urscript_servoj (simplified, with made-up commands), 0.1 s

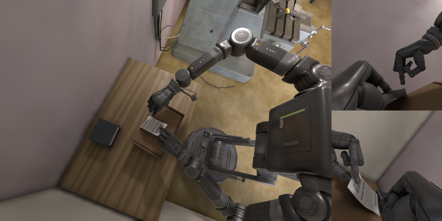R joints 80 29 -101 79 4 9 76, 581 35 167, 29 53 -80, 38 70 60, 0, tips 21 44 81, 17 47 124, 6 44 74, -10 41 66, -22 38 59. L joints 8 25 -25 108 -10 -6 46, 520 95 165, 73 -48 -49, -50 10 -86, 0, tips 15 -39 124, 18 -49 125, 6 -45 62, -10 -43 56, -22 -41 51. Torso joints 336. Base. Camera 520 256 869, 1 -34 -94, -95 -30 10
right: servoj([1.3880, 0.5008, -1.7605, 1.3735, 0.0784, 0.1627, 1.3233])
right: rq_move(255)
right: set_thumb([0.021, 0.044, 0.081])
right: set_index([0.017, 0.047, 0.124])
right: set_middle([0.006, 0.044, 0.074])
right: set_ring([-0.010, 0.041, 0.066])
right: set_little([-0.022, 0.038, 0.059])
left: servoj([0.1340, 0.4413, -0.4324, 1.8863, -0.1833, -0.1053, 0.7981])
left: rq_move(255)
left: set_thumb([0.015, -0.039, 0.124])
left: set_index([0.018, -0.049, 0.125])
left: set_middle([0.006, -0.045, 0.062])
left: set_ring([-0.010, -0.043, 0.056])
left: set_little([-0.022, -0.041, 0.051])
set_torso([0.336])
set_base([0.000, 0.000, 0.0000])

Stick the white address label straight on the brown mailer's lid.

right: servoj([1.3750, 0.4768, -1.7524, 1.3612, 0.0778, 0.1488, 1.3163])
right: set_thumb([0.021, 0.044, 0.080])
right: set_index([0.017, 0.048, 0.125])
right: set_middle([0.007, 0.044, 0.075])
left: servoj([0.1001, 0.4273, -0.4182, 1.8735, -0.1955, -0.0699, 0.7865])
left: set_thumb([0.017, -0.051, 0.120])
left: set_index([0.018, -0.045, 0.123])
left: set_ring([-0.011, -0.044, 0.055])
left: set_little([-0.021, -0.041, 0.052])
set_base([0.000, 0.000, -0.0001])
